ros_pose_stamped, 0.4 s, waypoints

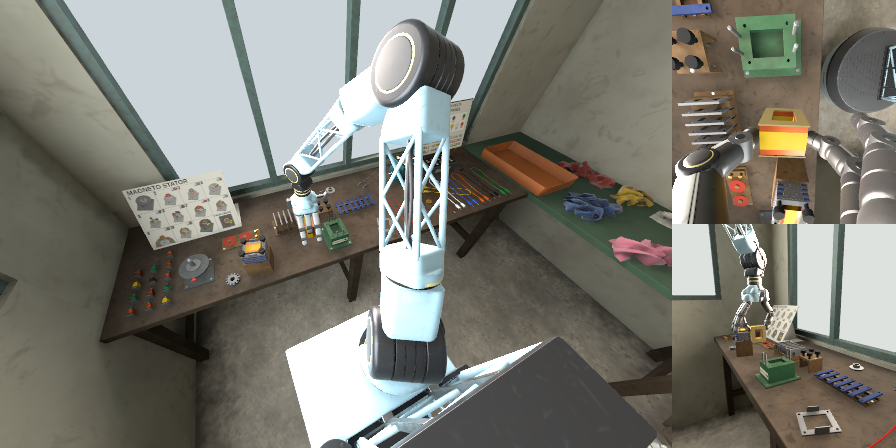R 637 19 196, 0 0 -100, -99 15 0, 56, tips 0 -42 176, 30 96 176, 0 37 178, -30 98 175. Camera 11 171 925, 59 -27 -76, -42 -91 0
pose: {position: {x: 0.6368, y: 0.0192, z: 0.1964}, orientation: {x: 0.652, y: -0.759, z: 0.002, w: 0.001}}
gripper: {position: 0.0556}
thumb: {thumb_x: 0.0000, thumb_y: -0.0415, thumb_z: 0.1756}
index: {index_x: 0.0303, index_y: 0.0956, index_z: 0.1757}
middle: {middle_x: 0.0000, middle_y: 0.0374, middle_z: 0.1777}
ring: {ring_x: -0.0303, ring_y: 0.0980, ring_z: 0.1754}

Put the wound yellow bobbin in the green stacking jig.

pose: {position: {x: 0.6410, y: -0.0086, z: 0.2019}, orientation: {x: 0.404, y: -0.915, z: 0.000, w: 0.001}}
gripper: {position: 0.0407}
thumb: {thumb_x: 0.0000, thumb_y: -0.0160, thumb_z: 0.1687}
index: {index_x: 0.0303, index_y: 0.0953, index_z: 0.1758}
middle: {middle_x: 0.0000, middle_y: 0.0004, middle_z: 0.1653}
ring: {ring_x: -0.0303, ring_y: 0.0982, ring_z: 0.1752}
